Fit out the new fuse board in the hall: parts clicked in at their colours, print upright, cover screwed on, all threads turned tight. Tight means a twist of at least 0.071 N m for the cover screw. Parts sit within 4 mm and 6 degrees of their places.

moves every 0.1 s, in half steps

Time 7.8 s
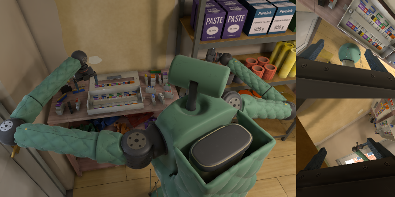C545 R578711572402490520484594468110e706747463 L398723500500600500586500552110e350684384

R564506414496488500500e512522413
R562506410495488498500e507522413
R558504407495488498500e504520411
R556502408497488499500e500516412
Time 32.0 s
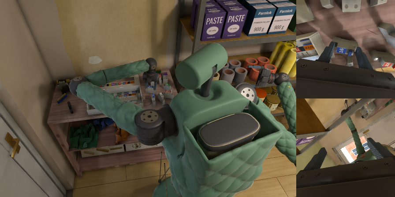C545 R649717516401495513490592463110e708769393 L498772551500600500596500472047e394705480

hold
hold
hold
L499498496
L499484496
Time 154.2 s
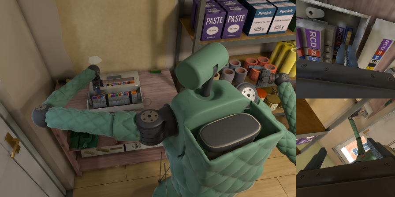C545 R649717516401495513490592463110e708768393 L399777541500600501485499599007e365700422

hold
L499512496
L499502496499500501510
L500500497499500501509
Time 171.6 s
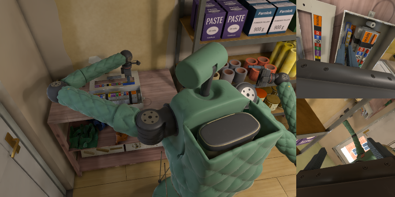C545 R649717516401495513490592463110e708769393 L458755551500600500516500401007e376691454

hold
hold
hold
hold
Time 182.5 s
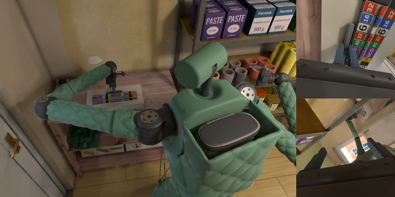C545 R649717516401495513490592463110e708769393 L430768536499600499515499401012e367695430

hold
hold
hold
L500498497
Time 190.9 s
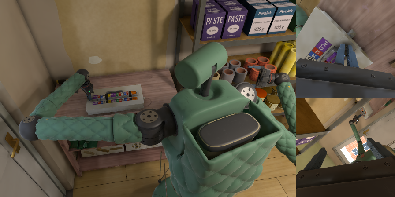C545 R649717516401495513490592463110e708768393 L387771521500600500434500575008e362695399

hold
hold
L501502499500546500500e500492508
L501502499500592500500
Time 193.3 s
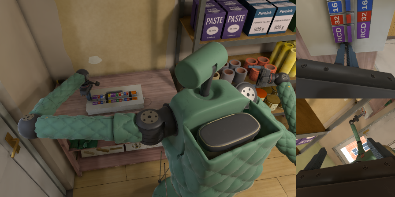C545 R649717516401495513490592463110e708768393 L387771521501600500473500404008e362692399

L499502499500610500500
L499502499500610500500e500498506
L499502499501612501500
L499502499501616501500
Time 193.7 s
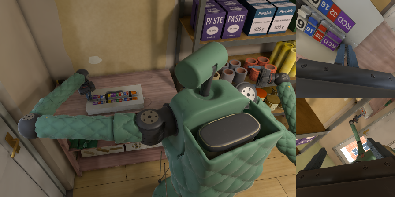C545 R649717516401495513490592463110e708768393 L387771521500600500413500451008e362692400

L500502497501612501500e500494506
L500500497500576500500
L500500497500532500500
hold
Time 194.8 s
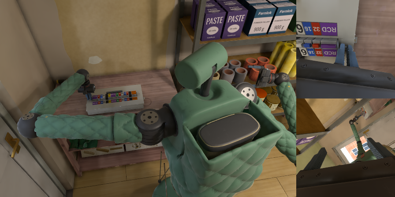C545 R649717516401495513490592463110e708768393 L387771521500600500400500505008e362691400

L499500499500458500500
L501500499500414500500
L501498499500392500500e500498506
L501498499500388500500
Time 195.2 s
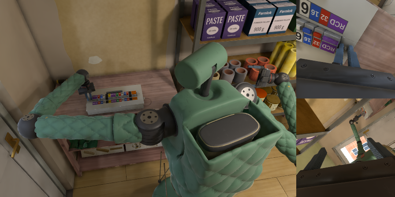C545 R649717516401495513490592463110e708768393 L387771521501600500411500455013e362692399

L501496499500390500500
L503498497500390500500
L501498499500388500500e500502503
L501496499500390500500
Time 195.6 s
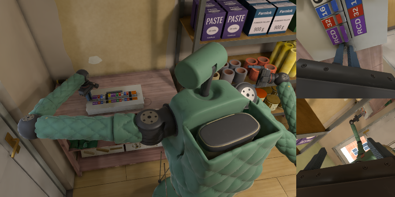C545 R649717516401495513490592463110e708768393 L387771521501600500470500404013e362693399

L501496499500388500500
L501498499499386501500e500502506
L501498499500386500500
L501496499500388500500
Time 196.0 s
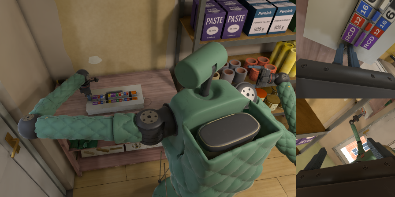C545 R649717516401495513490592463110e708768393 L387771521500600500549500413013e362693399

L501496499500388500500e500500506
L501498499500390500500
L501496499500388500500
L501498499500386500500e500500506
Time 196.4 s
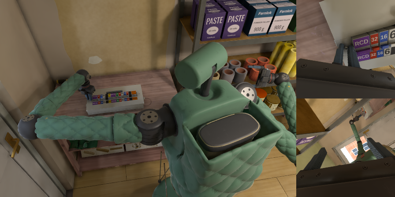C545 R649717516401495513490592463110e708768393 L387771521500600500597500474013e362693399

L501498499500386500500
L501496499500388500500
L501496499500388500500
L501498499500388500500e500498506
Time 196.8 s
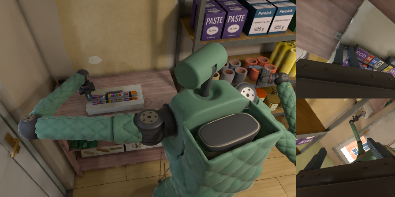C545 R649717516401495513490592463110e708769393 L387771521500600500584500554013e362694399

L501498499500390500500
L501496499500388500500
L501498499500388500500
L501498499501388501500e500500503
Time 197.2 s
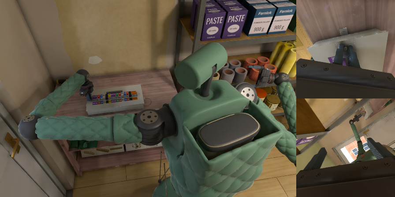C545 R649717516401495513490592463110e708769393 L387771521500600499519501598013e362694399

L501496499501390501500
L500496497500388500500
L501498499500390500500e500500506
L501498499500388500500
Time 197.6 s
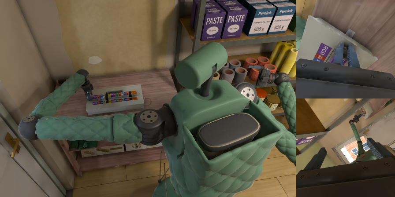C545 R649717516401495513490592463110e708769393 L387771520500600499443500582013e362694399

L501496499500408500488
L501498499500448500500
L501496499501502501500
L501496499501558501500
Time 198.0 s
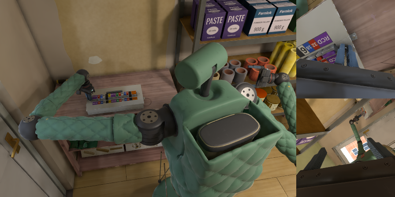C545 R649717516401495513490592463110e708769393 L387771520500600499416500554008e362695399

L501496499500596500500e500496506
L501496499500608500500
L503496500500610500500
L503496500500608500500e500498506
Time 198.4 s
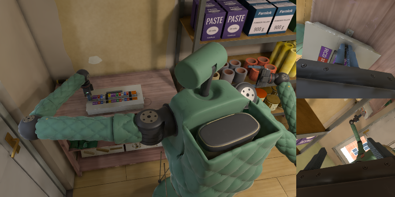C545 R649717516401495513490592463110e708768393 L387771521500600500473500596008e362695399

L501496499500612500500
L503496497500612500500
L503496497500610500500e500494506
L503496497500610500500
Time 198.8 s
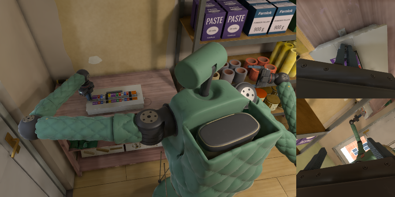C545 R649717516401495513490592463110e708769393 L387771521500600500552500585008e362694399

L503496497500610500500
L503496497500610500500
L501496496500610500500e500494506
L501496496500612500500
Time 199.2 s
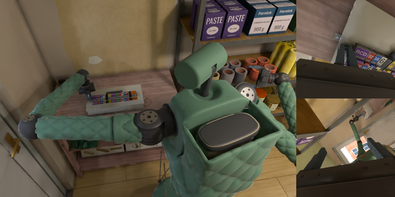C545 R649717516401495513490592463110e708769393 L387771521500600500597500523008e362693399

L501496496500612500500
L501496496500612500500
L500496497500610500500e500496506
L500496497500610500500
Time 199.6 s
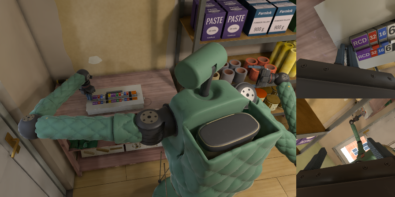C545 R649717516401495513490592463110e708769393 L387771521500600500585500447008e362693399

L500496497500614500500
L499496496500612500500e500498503
L499496496500612500500
L497496497500612500500
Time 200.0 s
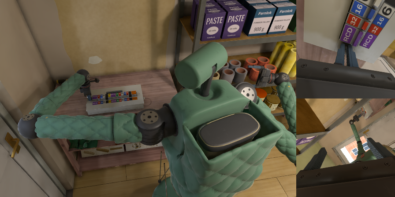C545 R649717516401495513490592463110e708768393 L387771521500600500520500402008e362693399

L499496499500612500500e500498506
L499496499500612500500
L499496499500610500500
L499496499500612500500e500496506
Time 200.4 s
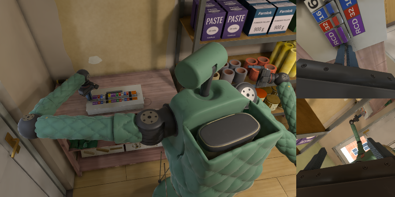C545 R649717516401495513490592463110e708768393 L387771520500600500443500418008e362693399

L499496499500612500500
L499496499500610500500
L499496499500608500500e500496506
L500496500500576500500
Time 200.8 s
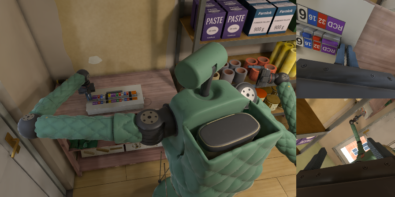C545 R649717516401495513490592463110e708768393 L387771520500600500401500484008e362692399

L500496500500532500500
hold
hold
L500496500500500500510
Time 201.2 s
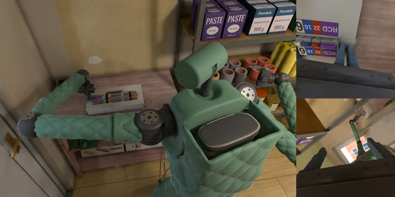C545 R649717516401495513490592463110e708768393 L387771520500600499400500498008e362691400

L500496500500496500505
L500496500500458500500
L501498499500416500500
L501498499500392500500e500504503
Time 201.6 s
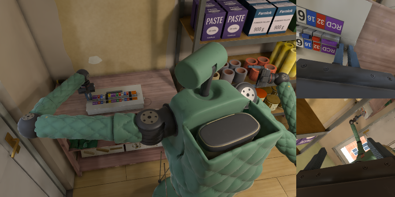C545 R649717516401495513490592463110e708768393 L387771521500600499405500469013e362692400

L501496499500390500500
L501498499500390500500e500498506
L501498499500390500500
L501498499500390500500
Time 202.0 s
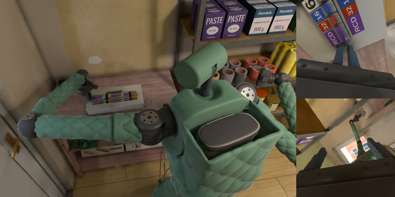C545 R649717516401495513490592463110e708769393 L387771521501600500456500410013e362692399

L501498499500390500500
L501498499500390500500e500498506
L503498497500388500500
L503498497500390500500
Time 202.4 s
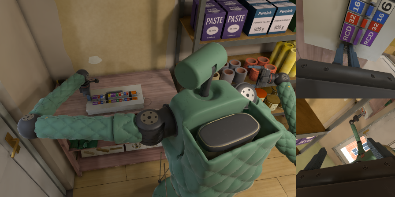C545 R649717516401495513490592463110e708769393 L387771521500600500534500406013e362692399

L501498499500388500500
L501498499500390500500e500498506
L501498499500392500500
L503498500500388500500
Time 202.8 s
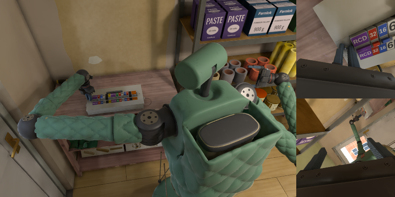C545 R649717516401495513490592463110e708769393 L387771520500600500591500459013e362693399

L501498499500390500500
L501498499500388500500e500502503
L501498499500390500500
L501498499500390500500
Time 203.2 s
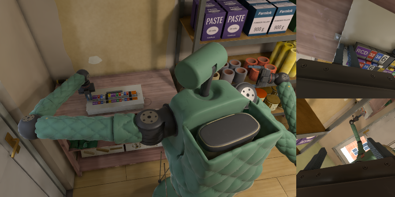C545 R649717516401495513490592463110e708768393 L387771521500600500593500536013e362694399

L501498499500388500500e500500506
L499498499501390501500
L500498500501390501500
L501498499500390500500e500504503
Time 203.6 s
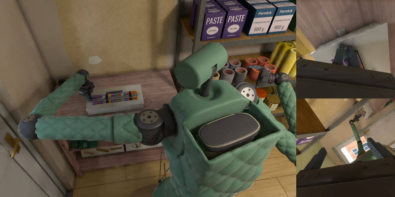C545 R649717516401495513490592463110e708769393 L387771521500600500538500592013e362694399

L501498499500388500500
L501498499500392500500e500502503
L501498499500390500500
L500498497500388500500e500500503
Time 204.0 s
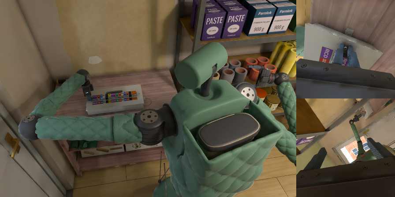C545 R649717516401495513490592463110e708768393 L387771521500600500460500592013e362695399

L501498499500390500500
L500498497501410501488
L501498499501450501500
L501498499500502500500
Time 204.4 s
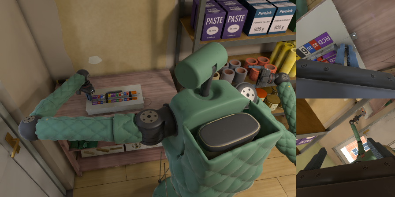C545 R649717516401495513490592463110e708768393 L387771520500600500414500552008e362695399

L501498499500558500500e500496506
L501498499500596500500
L501498499500608500500
L501498499500612500500e500496506
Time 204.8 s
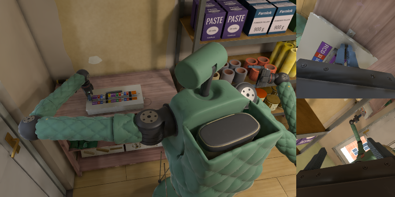C545 R649717516401495513490592463110e708768393 L387771521500600500456500590008e362695399

L501498499500610500500
L501498499500612500500
L501498499500614500500e500498506
L503498497500612500500
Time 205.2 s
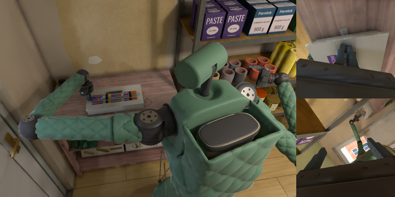C545 R649717516401495513490592463110e708768393 L387771521500600500533500594008e362694399

L503498497500612500500
L503498497500612500500e500496506
L503498497500610500500
L503498497500612500500
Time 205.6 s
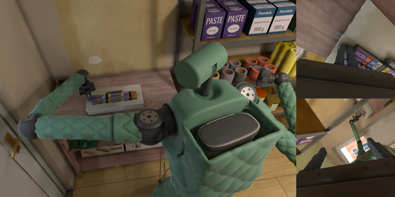C545 R649717516401495513490592463110e708768393 L387771521500600500591500541008e362693399

L501498496500610500500
L501498496500610500500e500496506
L501498496500612500500
L500498497500612500500
